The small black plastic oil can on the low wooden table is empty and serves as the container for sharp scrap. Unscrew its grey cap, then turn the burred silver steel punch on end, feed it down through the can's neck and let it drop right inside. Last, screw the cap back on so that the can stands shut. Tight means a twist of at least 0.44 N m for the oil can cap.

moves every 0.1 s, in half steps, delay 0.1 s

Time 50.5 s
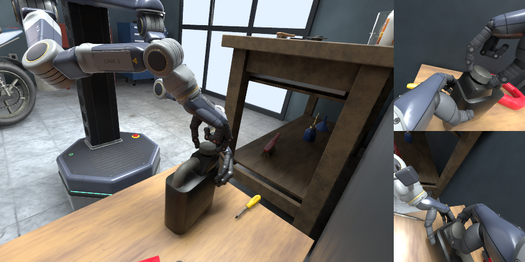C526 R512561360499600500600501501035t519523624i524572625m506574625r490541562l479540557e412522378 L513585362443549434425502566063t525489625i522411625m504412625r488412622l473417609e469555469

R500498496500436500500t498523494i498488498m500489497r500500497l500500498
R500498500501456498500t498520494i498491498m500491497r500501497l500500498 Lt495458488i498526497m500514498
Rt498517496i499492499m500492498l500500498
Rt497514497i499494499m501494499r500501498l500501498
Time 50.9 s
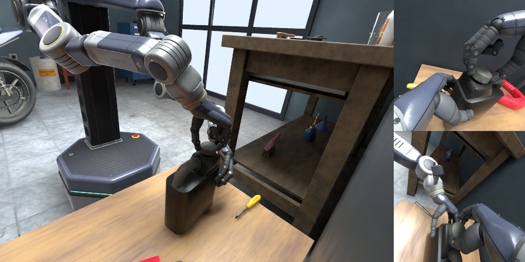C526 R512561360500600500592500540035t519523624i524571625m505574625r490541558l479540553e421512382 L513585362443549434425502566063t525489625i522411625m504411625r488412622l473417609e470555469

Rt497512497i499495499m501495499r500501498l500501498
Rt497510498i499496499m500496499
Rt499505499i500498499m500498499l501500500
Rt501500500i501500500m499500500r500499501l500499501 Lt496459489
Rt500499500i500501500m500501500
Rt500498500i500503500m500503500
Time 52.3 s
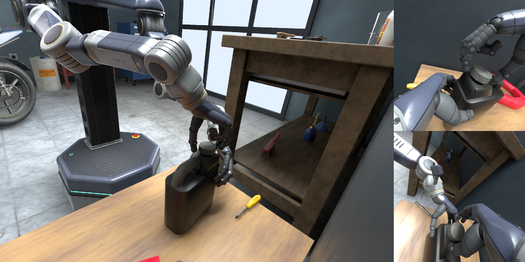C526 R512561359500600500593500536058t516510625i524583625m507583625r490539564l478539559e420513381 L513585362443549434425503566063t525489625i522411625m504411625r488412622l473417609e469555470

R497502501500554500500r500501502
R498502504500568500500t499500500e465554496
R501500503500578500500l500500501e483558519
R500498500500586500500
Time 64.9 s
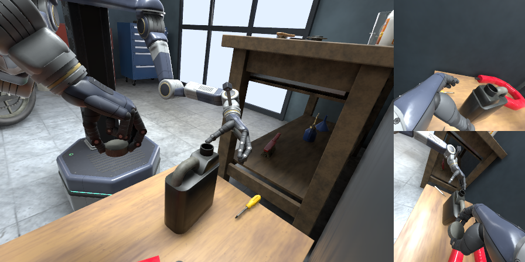C526 R464550334500600500592500540036t515521624i524573625m506572625r490543556l478542551e391528369 L527573378443550435425500566096t516512623i521394624m504394625r488393622l472395602e474556475

Li499500500m500512501r500506501l500501501
Li496500500m500543488r500533498l502518507
Li495500499m501557464r501561474l505549500
Lm502542455r502554453l507562474
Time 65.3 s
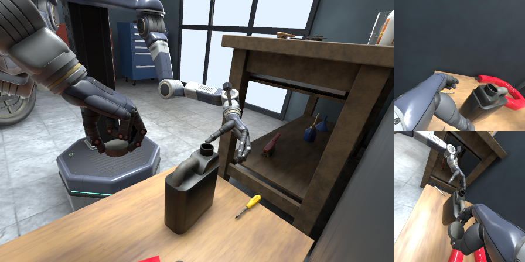C526 R464550334500600500592500540036t515521624i524573625m506572626r490543556l478542551e391528369 L527573378443550435425500566094t515513623i519394624m504413624r488406623l472401605e474556475

Lm502518467r501527451l504541454
Lr501506475l501514462
Lm500502493r501501490l500500482
Lm500500496r500500496l501500497
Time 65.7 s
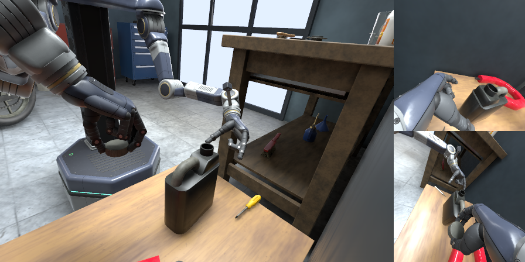C526 R464550334500600500592500540036t515521624i524573625m506572626r490543556l478542551e391528369 L527573378443550435425500566072t515512623i516394623m506456578r490460570l478462564e474556475

Rt502526492i498486497m500488496 Lm500500497l501499497
Rt502524493i498488497m500489496 L498500504503498499500t499491501i499510502
Rt502522494m500490496 L495508511510492496500t499484501i499519497r500500499
Rt501521495i499489498m500490497 L492516518521486491500t500485498i500518494l500500499
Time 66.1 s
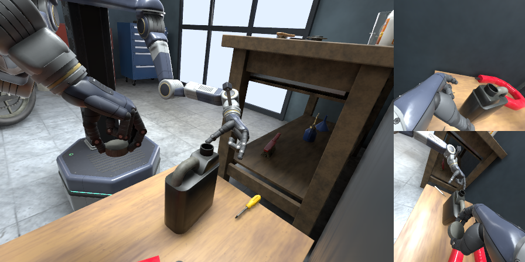C526 R464550334500600500592500540036t515521624i523573625m506572625r490543556l478542551e391528369 L527574379444552435424499565063t515507624i515401625m506457574r490460567l479461560e473557476

L488524528533478490500t500488493i500515485
Rt502523494i499488497 L484530532540472487500t501488485i501511487
R499498502t502522494 L483532534543470486500t501490485i501510491
L486532533543470486500t501489490i501510497
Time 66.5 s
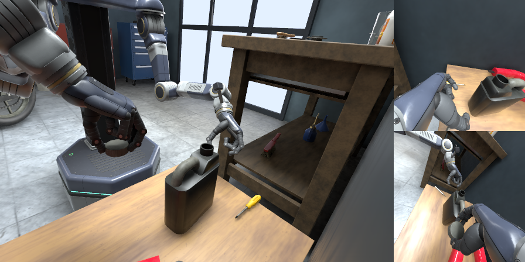C526 R464550334500600500592500540036t515521624i524573625m506572625r490543556l478542551e391528369 L524580385461572443413491549033t516487613i516423609m506457574r490460566l479461560e466561480

L486534533543470486500t501489496i501506500
Rt502524493i498487497m500489496 L486536533544470484500i500502500
Rt502525493 L485536531546470484500t500497499i501506498m500500499r500500499l500500499
L485536531545470486500t500502500i500502500m500499500r501500500l501500500
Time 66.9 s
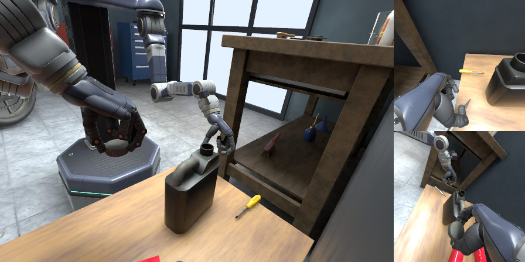C526 R464550334500600500592500540036t515521624i524573625m507572625r490543556l478542551e391528369 L522589393481591463403490524018t517476607i517430608m506457574r490460566l478461560e461562480

L488538529543470486500t501500500m500500501r500500501
L489540526543470486500t500496499i500504499m500500499r500499500
L490532518536476487500t501487496i502512495m500500497r500500497l500500497
L494524508525484491500t500499500i500499500m500500501r499500500l500501500
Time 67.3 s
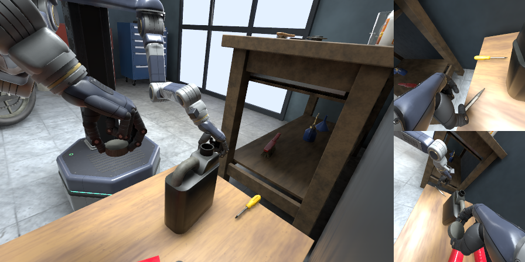C526 R464550334500600500592500540036t515521624i523573625m507572625r490543556l478542551e391528369 L520598400497600491400497499013t517474606i518435607m506456573r490460566l479461559e461560474

L498514504514492497500i499494502m500500502r500500501l500500501
L499504502504498500500
hold
hold
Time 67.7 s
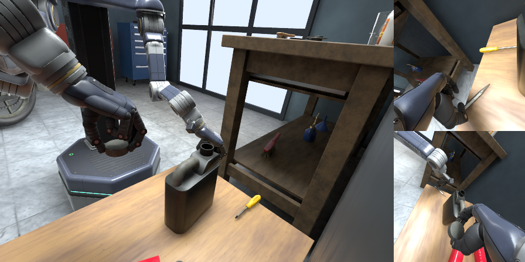C526 R464550334500600500592500540036t515521624i523573625m507572625r490543556l478542551e391528369 L520600401500600500400500493014t517473606i517433608m506456574r490460566l479461560e462558471

L495520502
L492540503
L495544502
L497538501
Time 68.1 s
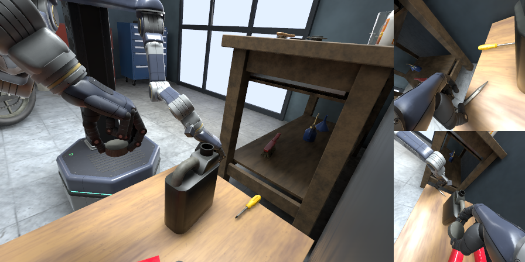C526 R464550334500600500592500540036t515521624i523573625m507572625r490543556l478542551e391528369 L519606401500600500400500494015t517474606i517432608m506456574r490460566l479461560e461559472

L499528502
L499518502
L499508502
hold
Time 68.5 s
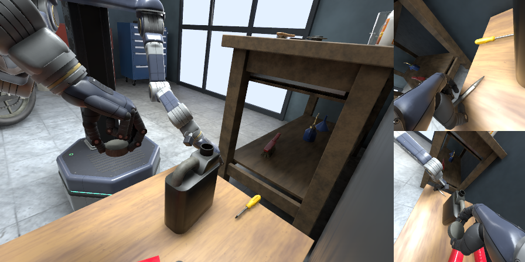C526 R464550334500600500592500540036t515521624i523573625m507572625r490543556l478542551e391528369 L519612401500600500400500494015t517474606i517432608m506456574r490460566l479461560e461559472

hold
hold
Lt500495500i500505500
hold
Li501505500
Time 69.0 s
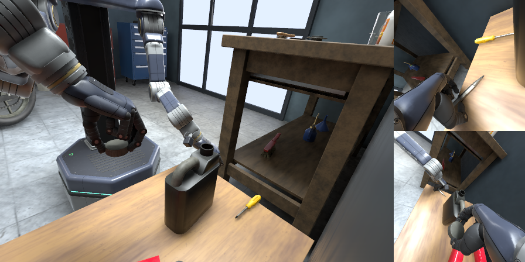C526 R464550334500600500592500540036t515521624i523573625m507572625r490543556l478542551e391528369 L519612401500600500400500494010t517471606i517436608m506456574r490460566l479461560e461559473

Lt500498500i501505500
Li501505500
Lt500498500i500505500
Lt500497500i500505500
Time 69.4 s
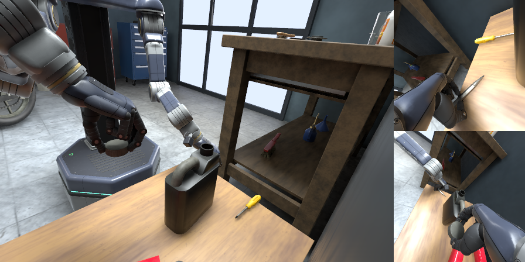C526 R464550334500600500592500540036t515521624i523573625m507572625r490543556l478542551e391528369 L519612401500600500400500494004t517468606i518441608m506456574r490460566l479461560e461559473

Lt500496500i500505500
Lt500496500i501505500
Lt500500499i500502499
L499500502t501498497i501503497m500500498r500500498l500500498
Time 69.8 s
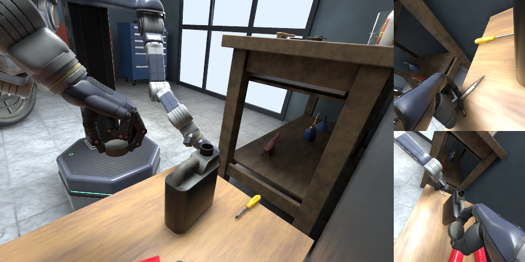C526 R464550334500600500592500540036t515521624i523573625m507572625r490543556l478542551e391528369 L519612401500600500400500494001t517466608i519445609m506456574r490460566l479461560e461559473

L499502502t501495496i501505496m500500497r500500497
Lt501494497m500500497l501500497
L500502500t500493497i501506497m500500497r500500497
Lm500500497r500500497l501499498
L499502502m500500497r500500497l500500498
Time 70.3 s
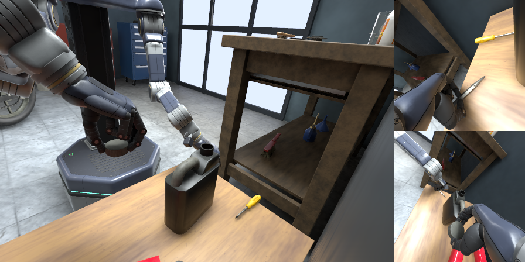C526 R464550334500600500592500540036t515521624i523573625m507572625r490543556l478542551e391528369 L519613401500600500400500493000t518466606i519445607m506456571r490460563l479461557e461559473

Lm500500497r500500497l500500498
hold
Lm500500497r500499497l500499498
hold
Lm500500497l500499498
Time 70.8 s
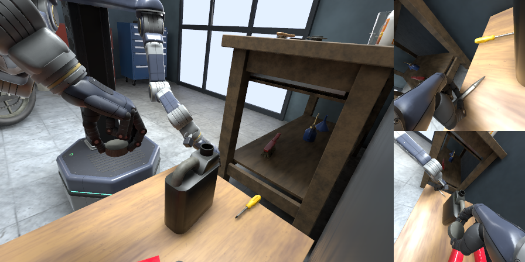C526 R464550334500600500592500540036t515521624i523573625m507572625r490543556l478542551e391528369 L519613401500600500400500493000t518466606i519445607m507456566r491459558l479460553e461559473

Li501506498m500499498r499499499l500499498
hold
hold
L499494502m500499499r500499499
L499486502
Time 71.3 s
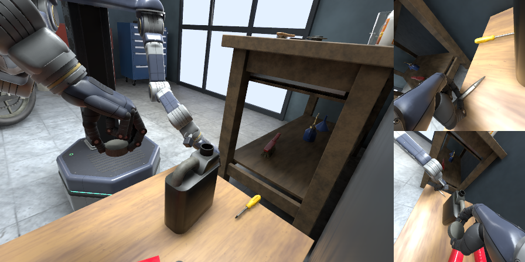C526 R464550334500600500592500540036t515521624i523573625m507572625r490543556l478542551e391528369 L519612401500600500400500493001t518466607i519445608m507455563r490458557l478458551e461559473

L500474500
L500464500501502498500
L498450499510510491500
L497438497520518484500
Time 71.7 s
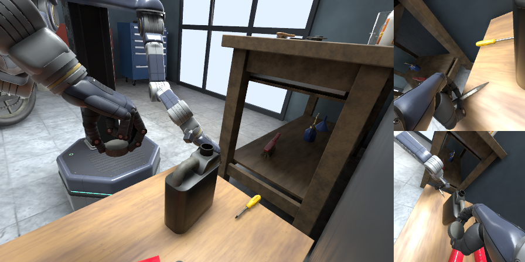C526 R464550334500600500592500540036t515521624i523573625m507572625r490543556l478542551e391528369 L519608401500600500400500494001t517466607i519445608m507454563r490458556l478458551e461559473

L498420495529524477500
L497406492536528472500
L497400486537532470500
Rt503526493 L496402483537532470500
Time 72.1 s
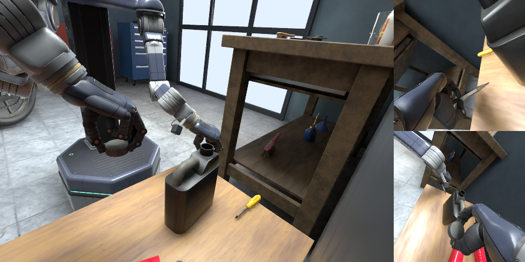C526 R464550334500600500592500540036t515521624i523573625m507572625r490543556l478542551e391528369 L519588400522595522403518517001t517466607i519445609m507454563r490458556l478458551e462557468

L498402484537532470500
L498402484538532471500
L499404487538532471500
L500404485536532472500
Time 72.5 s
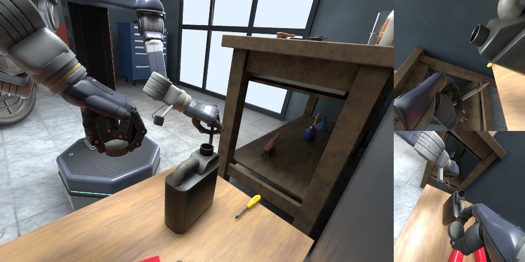C526 R464550334500600500592500540036t516521624i523573625m507572625r490543556l478542551e391528369 L520565397550577539417530547001t517466606i519445609m507454563r490458556l478458551e465554465

L499406482536532472500
L495408476537532470500
L492414462537532470500
L489426448537532470500
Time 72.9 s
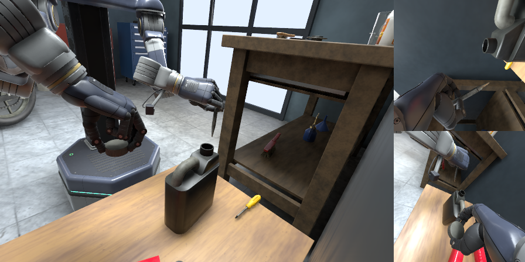C526 R464550334500600500592500540036t516521624i523573625m507572625r490543556l478542551e391528369 L520546393572555542436530571001t517466606i519445609m507454563r490458556l478458551e467552463

L486448431538532471500
Rt501525493i499487498m499489497 L481472416538532471500
L477492410537534470500
L476506412534532471500
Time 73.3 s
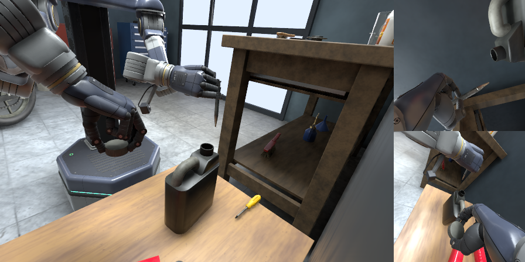C526 R464550334500600500592500540036t516521624i523573625m506572625r490543556l478542551e391528369 L518533377591524534462517591001t517466606i519445609m507454563r490458556l478458551e469546457

L482518434527526477500
Rt502522494i499488497m500490497 L488526460520520484500
Ri499489497 L496520483509512493500
Rt502520495m500491498 L501506498503504499500
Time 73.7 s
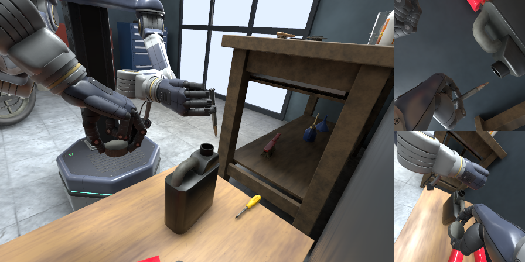C526 R464550334500600500592500540036t515521624i524573626m506572625r490543556l478542551e391528369 L514536360599500517483500599001t517466606i519445609m507454563r490458556l478458551e469543454

hold
Rt502522494m500490497
hold
hold
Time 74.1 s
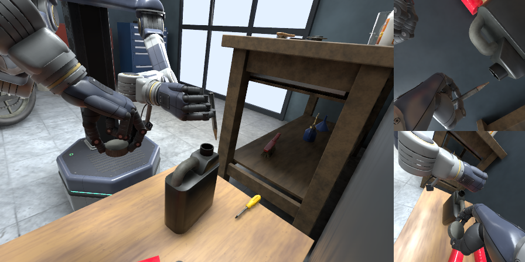C526 R464550334500600500592500540036t515521624i524573625m506572626r490543556l478542551e391528369 L514536360599500516484500599001t517466606i519445609m507454563r490458556l478458551e469543454

Rt502524493i498487497m500489496 L499498502499500508500
Rt502525493 L499498502499500517500
L502496501498500525500
Rm500488496 L504496502498500530500
